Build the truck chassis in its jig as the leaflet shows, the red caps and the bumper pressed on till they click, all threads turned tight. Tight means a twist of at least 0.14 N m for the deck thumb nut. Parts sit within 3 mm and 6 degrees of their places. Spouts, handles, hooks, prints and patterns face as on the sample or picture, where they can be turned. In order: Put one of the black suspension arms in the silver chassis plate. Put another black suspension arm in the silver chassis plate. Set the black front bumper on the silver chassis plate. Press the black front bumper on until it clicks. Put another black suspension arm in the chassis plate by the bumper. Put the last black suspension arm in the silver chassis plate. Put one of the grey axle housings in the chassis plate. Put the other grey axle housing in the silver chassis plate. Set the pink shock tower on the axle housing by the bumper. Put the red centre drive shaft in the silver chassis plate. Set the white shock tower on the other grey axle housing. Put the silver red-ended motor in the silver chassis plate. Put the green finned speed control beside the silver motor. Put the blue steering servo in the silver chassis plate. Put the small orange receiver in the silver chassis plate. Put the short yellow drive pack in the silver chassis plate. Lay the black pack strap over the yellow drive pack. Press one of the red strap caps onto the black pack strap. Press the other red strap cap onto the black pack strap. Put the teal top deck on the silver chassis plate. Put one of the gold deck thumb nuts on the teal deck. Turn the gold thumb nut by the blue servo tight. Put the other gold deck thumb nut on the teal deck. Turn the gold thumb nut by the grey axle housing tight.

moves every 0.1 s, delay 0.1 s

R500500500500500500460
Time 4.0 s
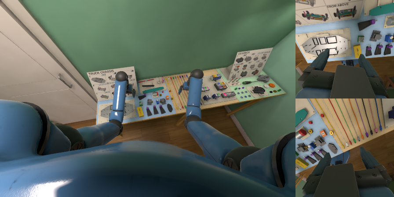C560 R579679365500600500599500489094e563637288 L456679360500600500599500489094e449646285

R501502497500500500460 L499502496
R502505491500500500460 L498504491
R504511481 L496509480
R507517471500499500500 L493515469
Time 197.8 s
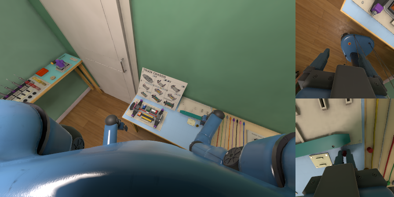C560 R622722312500600500590500456014e567649256 L442708298500600500599500489094e448644218

R486471502
R475472506
R463478510
R452488516
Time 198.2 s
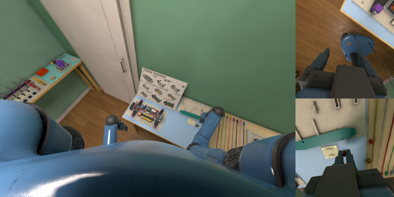C560 R613711314500600500590500456014e563650253 L442708298500600500599500489094e448644218

R445496521
R443500524
R443501527
R444500529
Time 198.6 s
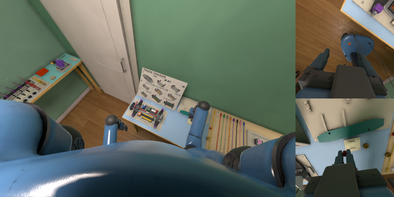C560 R589709324501600500590499456014e557651250 L442708298500600500599500489094e449644218

R444500530
R444500530
R443500529
R442500527
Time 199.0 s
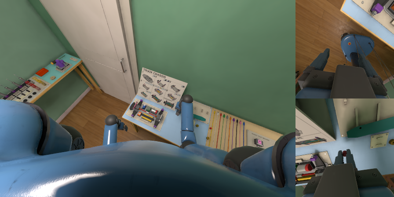C560 R564709337501600500590499456014e555650256 L442708298500600500599500489094e448644218

R441500524
R439500521
R438500516
R438500509
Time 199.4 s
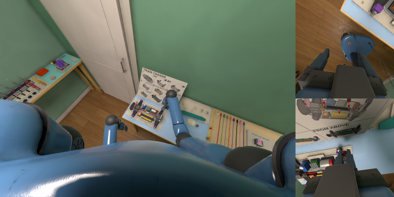C560 R538709346501600500590499456014e550648266 L442708298500600500599500489094e449644218

R437500502
R437499494
R439499487
R442500480
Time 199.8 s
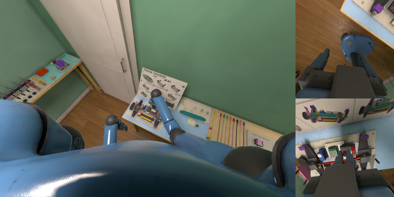C560 R510709346501600500590499456014e541645272 L442708298500600500599500489094e449644218

R447500475
R457500475
R468501479
R481503486
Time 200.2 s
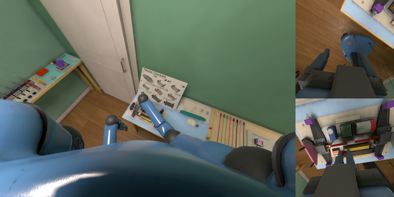C560 R488709336500600500590500456014e534645270 L442708298500600500599500489094e449644218

R491505493
R496504498
R498502499
hold
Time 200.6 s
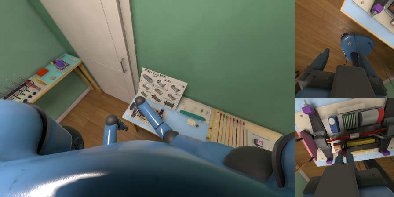C560 R484711333500600500590500456014e532645269 L442708298500600500599500489094e449644218

hold
R500500500
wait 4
R500500500
R500502500
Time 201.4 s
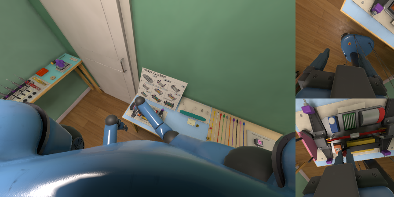C560 R484711333500600500590500456014e532644269 L442708298500600500599500489094e449644218

R500503500
R500503500
R500503500
R500504500
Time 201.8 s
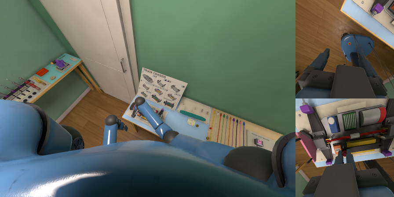C560 R484712333500600500590500456014e532644269 L442708298500600500599500489094e449644218

R500504500
R500503500
R500502500
hold
hold
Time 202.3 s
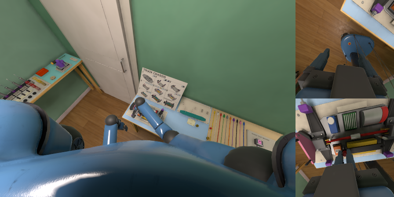C560 R484714333500600500590500456014e532644269 L442708298500600500599500489094e449644218

R500505500
R500508500
R500510500
R500511500
R500512500
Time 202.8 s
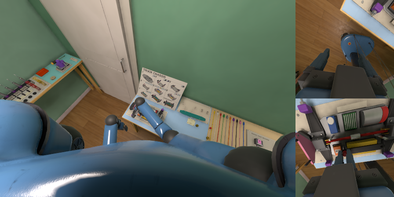C560 R484714334500600500590500456014e531644271 L442708298500600500599500489094e448644219

R500513500
R500514500
R500513500
R500510500
R500507500
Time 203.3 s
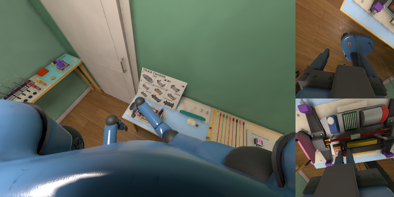C560 R484714334500600501590500456014e531644271 L442708298500600500599500489094e448644219

R500504500
R500501500
hold
hold
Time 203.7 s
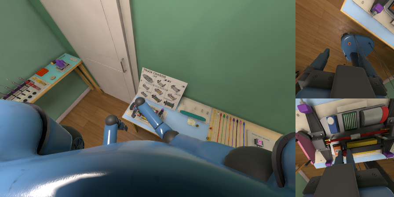C560 R484714333500600500590500456014e532644269 L442708298500600500599500489094e449644218

R500500500
hold
hold
hold
R500500500500500500510
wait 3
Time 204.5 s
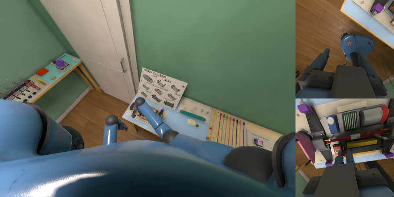C560 R484714333500600500590500456014e532644269 L442708298500600500599500489094e449644218

hold
hold
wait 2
R500495499
R502490498
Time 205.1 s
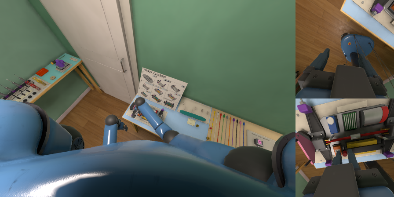C560 R484714333500600500590500456024e532644269 L442708298500600500599500489094e449644218

R506484494
R510480487500500500505
R518485478
R526493470
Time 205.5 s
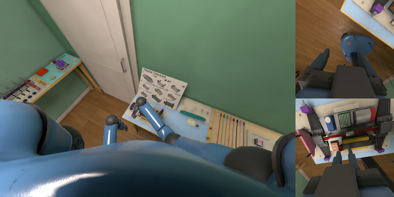C560 R488706328500600500590500456024e535646265 L442708297500600500599500489094e449644218

R535498464
R543500461
R549501464
R551501468
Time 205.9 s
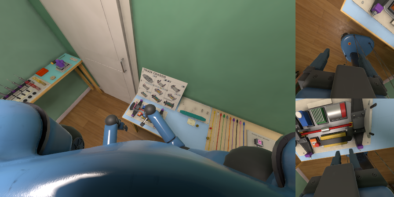C560 R504705313500600500590501456029e547651249 L442708298500600500599500489094e449644218

R554501473
R556501479
R558500485
R559500489
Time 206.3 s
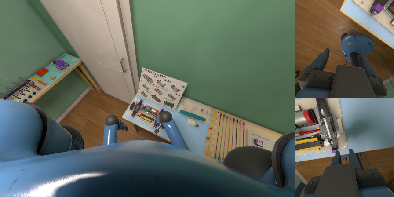C560 R528705302499600500590501456029e558650229 L442708298500600500599500489094e449644218

R560501493
R560501497
R561500501
R561501504
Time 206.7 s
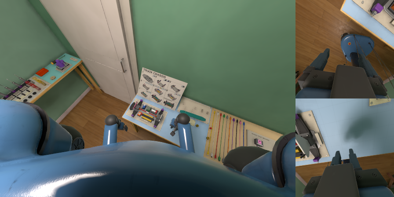C560 R555705299499600500590501456029e553649219 L442708298500600500599500489094e449644218

R562501506
R562500507
R562501507
R562501507
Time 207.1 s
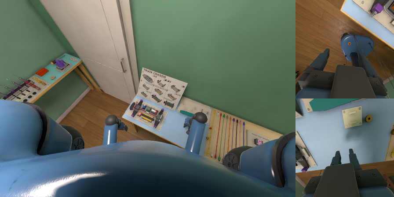C560 R582705301499600500590501456029e547650227 L442708298500600500599500489094e449644218

R562500507
R562500507
R562500505
R561500503
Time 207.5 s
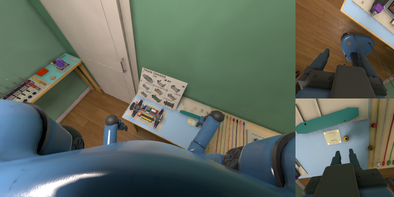C560 R609706304499600500590501456029e554651242 L442708298500600500599500489094e449644218

R558504500
R553509498
R542517497
R530523497
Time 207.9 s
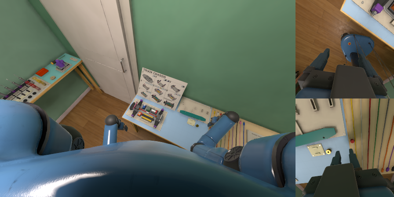C560 R632709303499600500590501456029e568649253 L442708298500600500599500489094e448644218

R518519498
R508511500
R502506500
R501503500
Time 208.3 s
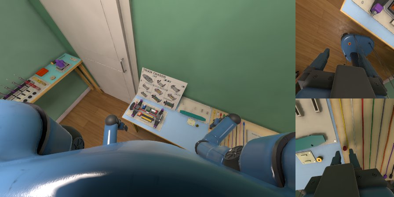C560 R639716302500600500590500456029e574647256 L442708298500600500599500489094e448644218

hold
hold
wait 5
R499500501
hold
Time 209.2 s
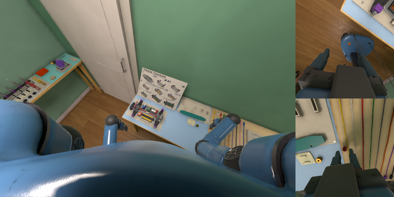C560 R639717302500600500590500456029e575647256 L442708298500600500599500489094e449644218

hold
hold
R500503500
R500507500
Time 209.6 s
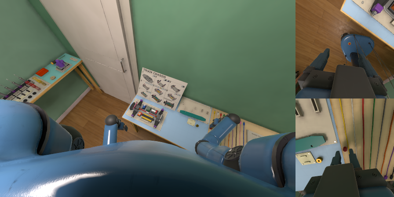C560 R639717303500600500590500456029e574647256 L442708298500600500599500489094e449644218

R500511500
R500515500
R500513501
R500508500
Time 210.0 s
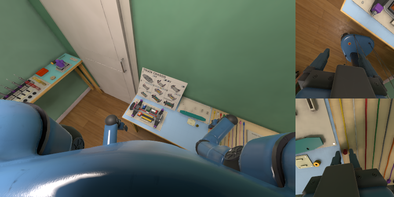C560 R639723303500600500590500456029e575647257 L442708298500600500599500489094e449644218

R500504500
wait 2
R500499500500500500471
hold
R500500500
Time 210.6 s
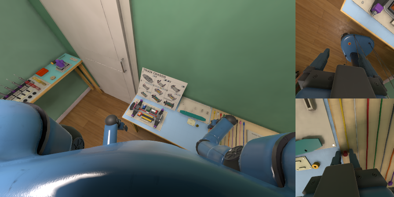C560 R639724303500600500590500456029e576647257 L442708298500600500599500489094e449644218

hold
hold
hold
hold
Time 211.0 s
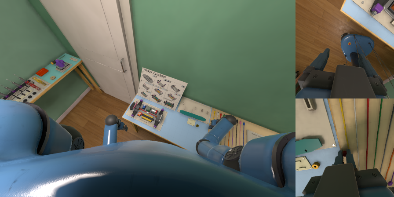C560 R639724303500600500590500456014e576647257 L442708298500600500599500489094e449644218

hold
R500495500
R500488500
R498478500
R496470500
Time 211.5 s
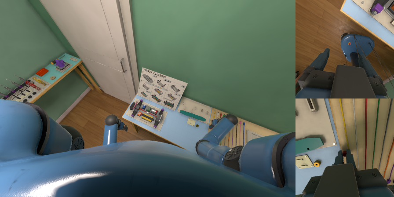C560 R639720303500600500590500456014e575647257 L442708298500600500599500489094e448644218

R488463501
R477459503
R464461505
R454467506
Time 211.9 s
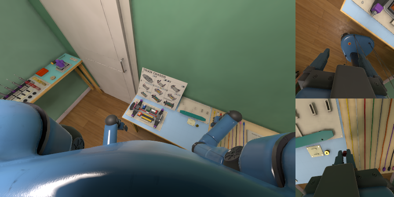C560 R631704304501600500590500456014e570649254 L442708298500600500599500489094e448644218

R446477507
R441486508
R440494508
R439499508
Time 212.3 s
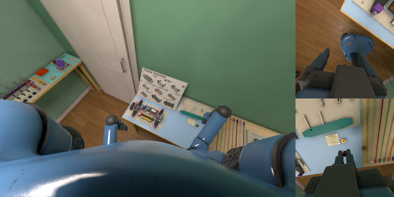C560 R608694307501600500590499456014e559651248 L442708298500600500599500489094e449644218

R439501508
R440501508
R440501508
R439501508
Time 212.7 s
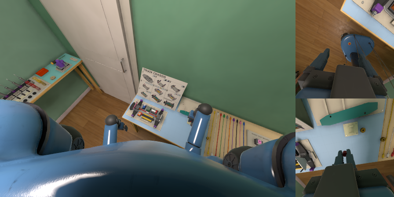C560 R581694311501600500590499456014e552651239 L442708298500600500599500489094e449644218

R439501508
R440500508
R440500508
R439501508
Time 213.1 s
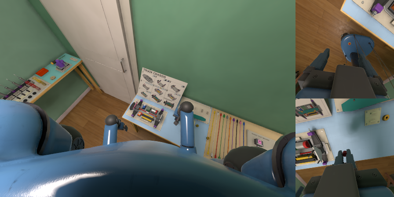C560 R554694314501600500590499456014e552651235 L442708298500600500599500489094e449644218

R439501508
R440501509
R443502508
R448505507
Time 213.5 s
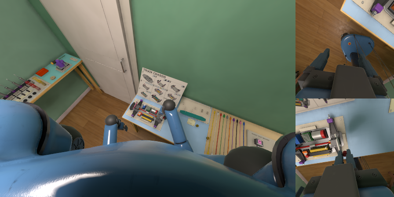C560 R528695318501600500590499456014e553651242 L442708298500600500599500489094e449644218

R458513506
R469521504
R482528502
R492530501
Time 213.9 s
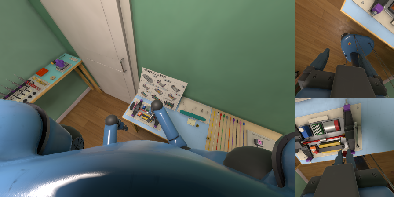C560 R512702320500600500590500456014e549651249 L442708298500600500599500489094e449644218

R498523500
R500513500
R500506500
hold
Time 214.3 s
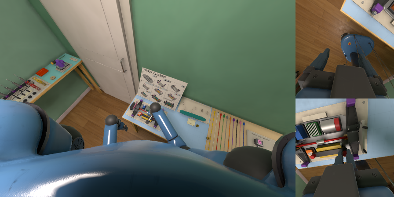C560 R510710320500600500590500456014e548651249 L442708298500600500599500489094e448644218

R500501500
hold
R500500500
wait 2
R500500500
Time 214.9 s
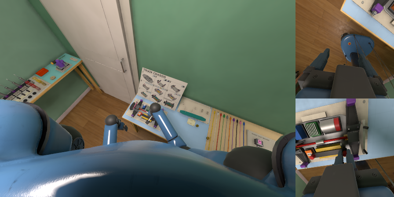C560 R510711320500600500590500456014e548651249 L442708298500600500599500489094e449644218

R500502500
R500503500
R500503500
R500504500
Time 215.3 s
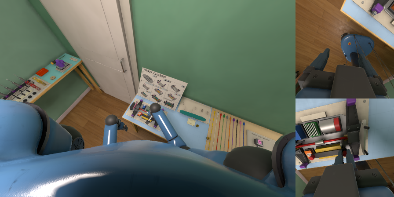C560 R511712320500600500590500456014e548651249 L442708298500600500599500489094e449644218

R500504500
R500505500
R500504500
R500503500
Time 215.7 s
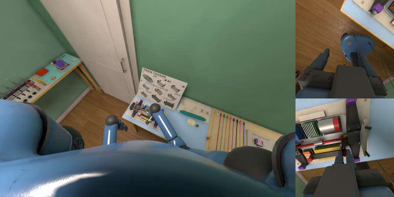C560 R510714320500600500590500456014e548651250 L442708298500600500599500489094e449644218

hold
hold
R500505500
R500507500
R500509500
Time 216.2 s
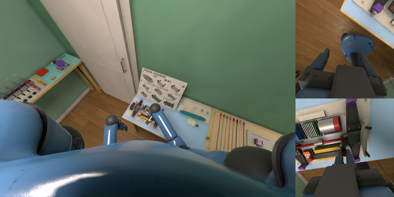C560 R510714320500600500590500456014e548651250 L442708298500600500599500489094e449644218

R500510500
R500512500
R500513500
hold
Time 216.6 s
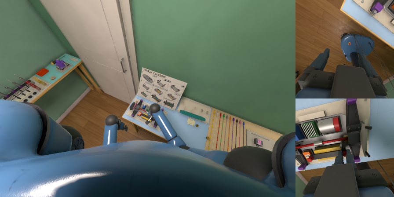C560 R510714321500600501590500456014e548651251 L442708298500600500599500489094e448644219

hold
R500510500
R500507500
R500503500
R500501500
hold
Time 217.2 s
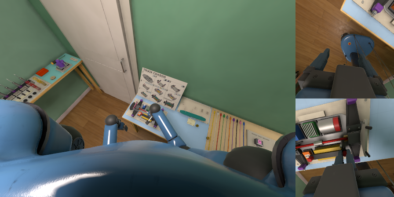C560 R510714320500600500590500456014e548651250 L442708298500600500599500489094e449644218

R500500500
hold
hold
R500500501500501500510
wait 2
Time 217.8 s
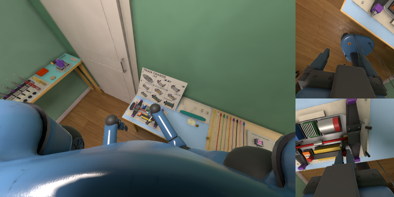C560 R510714320500600500590500456014e548651249 L442708298500600500599500489094e449644218

hold
hold
hold
R500495499
